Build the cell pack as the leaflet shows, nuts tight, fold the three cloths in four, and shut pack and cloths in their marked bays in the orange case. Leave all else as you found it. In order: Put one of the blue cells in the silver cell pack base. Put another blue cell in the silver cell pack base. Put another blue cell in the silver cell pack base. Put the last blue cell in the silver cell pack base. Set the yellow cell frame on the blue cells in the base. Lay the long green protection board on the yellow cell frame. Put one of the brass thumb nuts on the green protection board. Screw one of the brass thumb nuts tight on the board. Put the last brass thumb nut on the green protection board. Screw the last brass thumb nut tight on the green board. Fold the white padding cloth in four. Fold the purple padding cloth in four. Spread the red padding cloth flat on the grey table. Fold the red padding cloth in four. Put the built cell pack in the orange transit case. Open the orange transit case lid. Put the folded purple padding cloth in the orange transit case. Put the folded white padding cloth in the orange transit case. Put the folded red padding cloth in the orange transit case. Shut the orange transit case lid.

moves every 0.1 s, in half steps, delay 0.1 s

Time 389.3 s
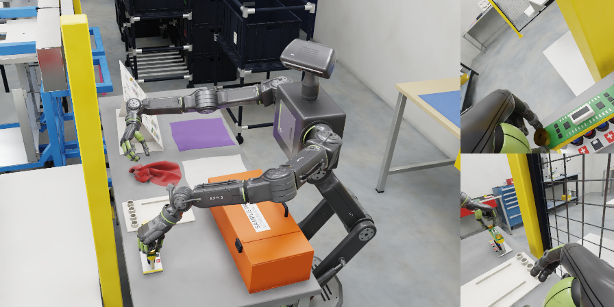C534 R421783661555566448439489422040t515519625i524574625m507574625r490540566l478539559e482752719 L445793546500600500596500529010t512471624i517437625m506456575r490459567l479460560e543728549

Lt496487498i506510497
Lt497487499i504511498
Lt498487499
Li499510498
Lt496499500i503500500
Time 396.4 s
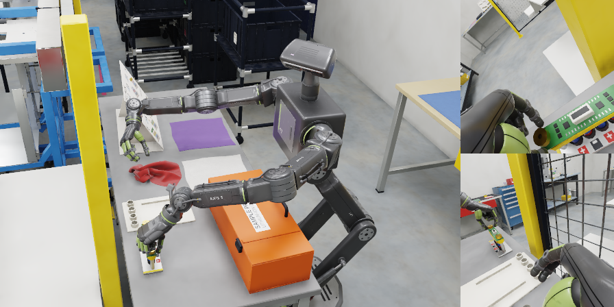C534 R421783661555566448439489421040t515519625i524574625m507574625r490540566l478539559e482752719 L445793546500600500596500529016t512475625i518431625m506456575r490459567l479460560e543729549

Lt501489498i500511498
Lt498490498i501510498
hold
Lt497491498i503508498
Lt496490498i504509498
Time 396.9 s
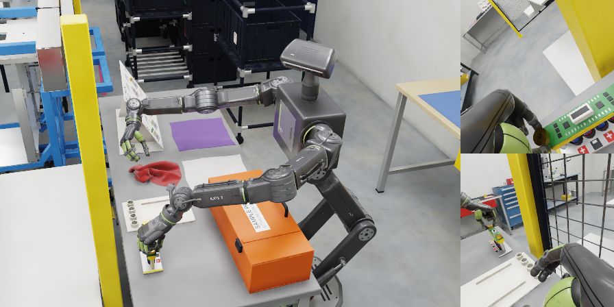C534 R421783661555566448439489422040t515519625i524574625m507574625r490540566l478539559e482752719 L445793546500600500596500529010t515471624i515436625m506456575r490459567l479460560e543729549

Lt495489498i505509498
Lt495488498i505510498
Lt496488499i505511498
Lt498487499i504511498
Lt499488499i502511498
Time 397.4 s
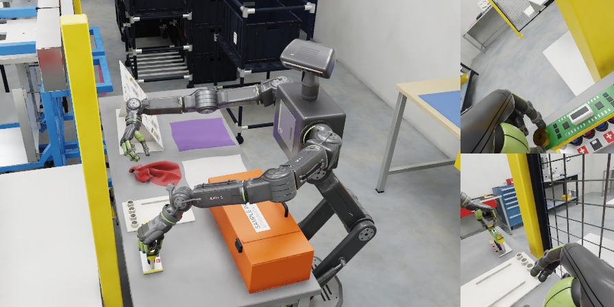C534 R421783661555566448439489422040t515519625i524574625m507574625r490540566l478539559e482752719 L445793546500600500596500529006t506469624i524439625m506456575r490459567l479460560e543729549

Lt496497500i503502500
Lt495500500i504499500
Lt495502499i504497499
Lt499504499i501496499
Lt506508500i494493500
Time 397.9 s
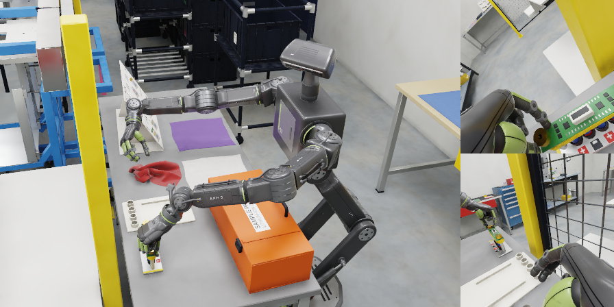C534 R421783661555566448439489422040t515519625i524574625m507574625r490540566l478539559e482752719 L445793546500600500596500529002t498466625i531441625m506456575r490459567l479460560e543729549

Lt513509500i487492500
Lt516507500i485493500
Lt512502500i490498500
Lt506496499i495505499
Lt502490499i500510499
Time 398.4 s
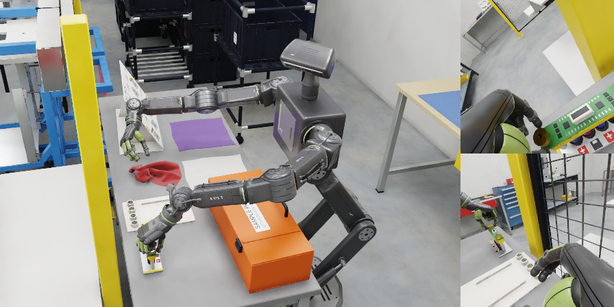C534 R421783661555566448439489421040t515519625i524574625m507574625r490540566l478539559e482752719 L445793546500600500596500529016t514475624i516431625m506456575r490459567l479460560e543729549

Lt501489498i501511498
Lt498491498
Lt497491498i502508498
Lt496491498i503509498
Lt496490498i505509498
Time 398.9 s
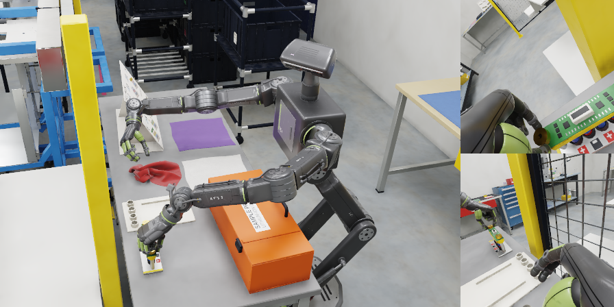C534 R421783661555566448439489422040t515519625i524574625m507574625r490540566l478539559e482752719 L445793546500600500596500529010t514471624i516436625m506456575r490459567l479460560e543729549

Lt495489498i505510498
Lt495488498i505510497
Lt496487499i504511498
Lt498487499i502511498
Li500510498
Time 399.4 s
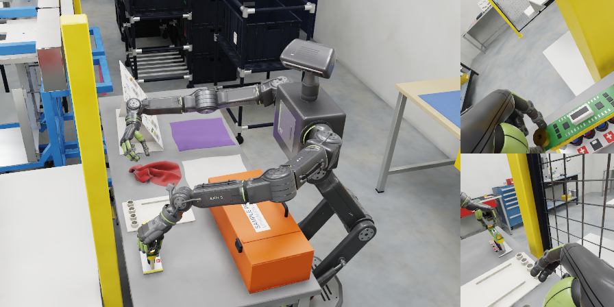C534 R421783661555566448439489422040t515519625i524574625m507574625r490540566l478539559e482752719 L445793546500600500596500529005t505468624i525439625m506456575r490459567l479460560e543729549

Lt496499500i504500500
Lt494502500i505498500
Lt496503500i504497500
L502498501t503506500i498494500
Lt511508500i490492500
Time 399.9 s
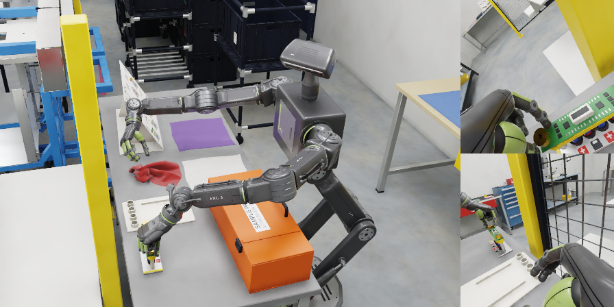C534 R421783661555566448439489422040t515519625i524574625m507574625r490540566l478539559e482752719 L445793546500600500596500529004t497467625i532440625m506456575r490459567l479460560e543729549

Lt516508499i485492499
Lt514505499i487496500
Lt508499499i493502499
Lt503492499i498508499
Lt501489498i501512498
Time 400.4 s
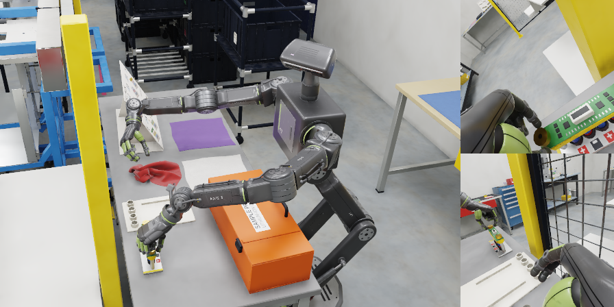C534 R421783661555566448439489421040t515519625i524574625m507574625r490540566l478539559e482752719 L445793545500600500596500529016t515475624i516432625m506456575r490459567l479460560e543729549

Lt498490498
hold
Lt497491498i503508498
Lt496490498i504509498
Lt495489498i505509497
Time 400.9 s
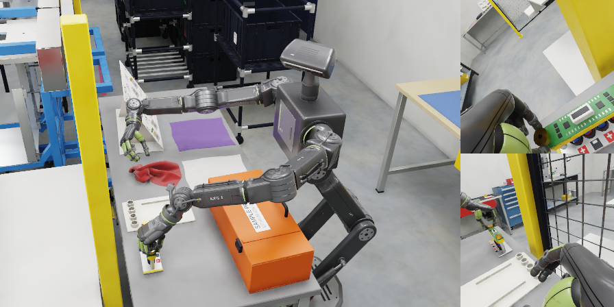C534 R421783661555566448439489422040t515519625i524574625m507574625r490540566l478539559e482752719 L445793545500600500596500529010t514471624i516436625m506456575r490459567l479460560e543729549

Lt495488499i505510498
Lt496487499i504511498
Lt498487499i503511498
Lt500488498i502511497
Lt496498499i503502499
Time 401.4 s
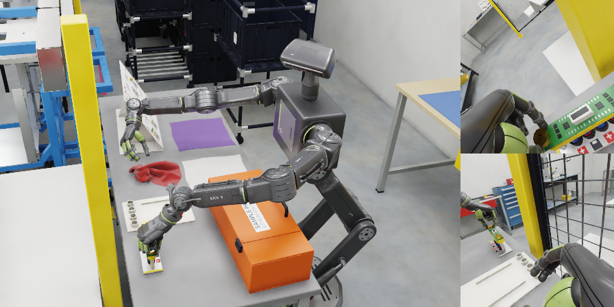C534 R421783661555566448439489422040t515519625i524574625m507574625r490540566l478539559e482752719 L445793546500600500596500529004t504467625i526440625m506456575r490459567l479460560e543729549

Lt495501500i504499500
Lt495503500i504497500
Lt500505500i500495500
Lt507508500i493492500
Lt514509500i486492500
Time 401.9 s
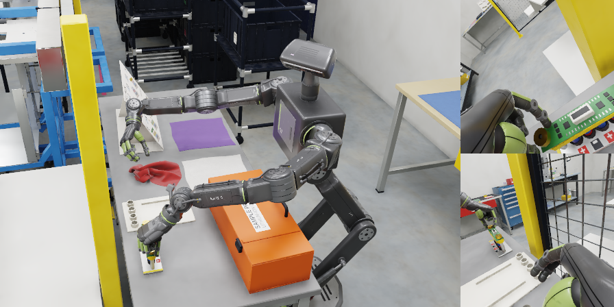C534 R421783661555566448439489421040t515519625i524574625m507574625r490540566l478539559e482752719 L445793545500600500596500529005t498467624i532439625m506456575r490459567l479460560e543729549

Lt515507500i485494500
Lt511501499i491500500
Lt506494499i497506499
Lt502489498i500511498
Lt499489498i501511498
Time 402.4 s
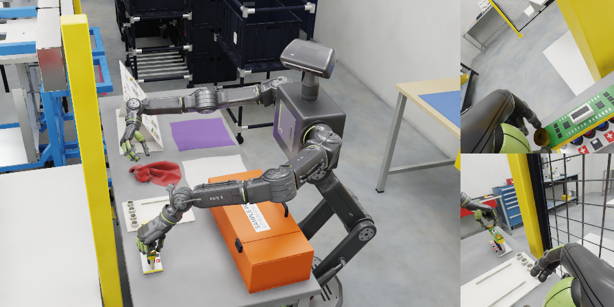C534 R421783661555566448439489421040t515519625i524574625m507574625r490540566l478539559e482752719 L445793545500600500596500529014t516474624i515433625m506456575r490459567l479460560e543729549

Lt498491498
Lt497491498i502508498
Lt497491498i504508498
Lt495490498i505509498
Lt495489499i506510498
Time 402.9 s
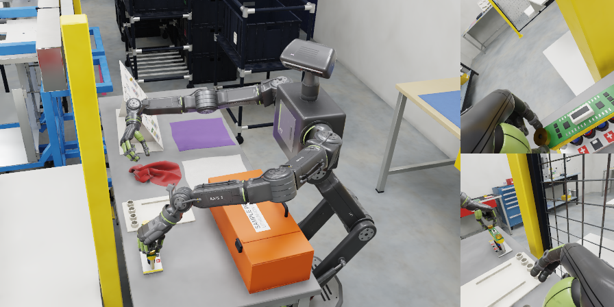C534 R421783661555566448439489422040t515519625i524574625m507574625r490540566l478539559e482752719 L445793546500600500596500529010t512471624i518436625m506456575r490459567l479460560e543729549

Lt495488499i505511498
Lt497487499i504511498
Lt499487498i502511497
Lt496497500i503502500
Lt495500500i503500500
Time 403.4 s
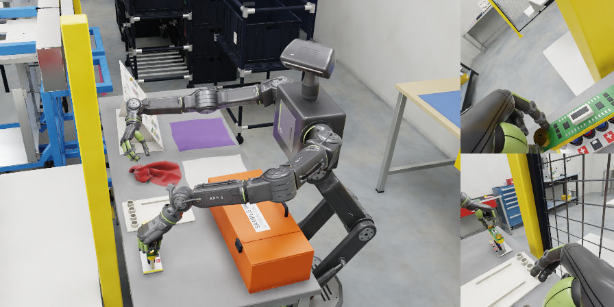C534 R421783661555566448439489422040t515519625i524574625m507574625r490540566l478539559e482752719 L445793546500600500596500529001t502465624i528442625m506456575r490459567l479460560e543729549

Lt495502500i504498500
Lt498504500i502496500
Lt505507500i496493500
Lt512509500i488491500
Lt516508500i485493500
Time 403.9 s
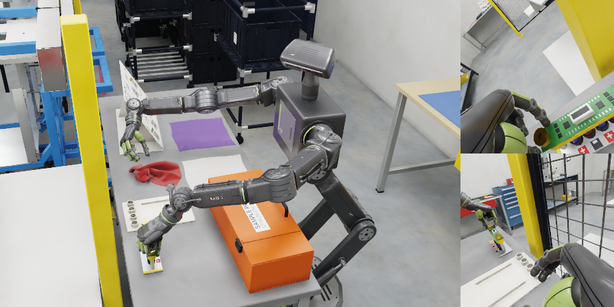C534 R421783661555566448439489421040t515519625i524574625m507574625r490540566l478539559e482752719 L445793545500600500596500529009t501470625i529436625m506456575r490459567l479460560e543729549

Lt512503499i488498499
Lt507497499i494504499
Lt503491498i499509498
Lt501489498i501511498
Lt498491499
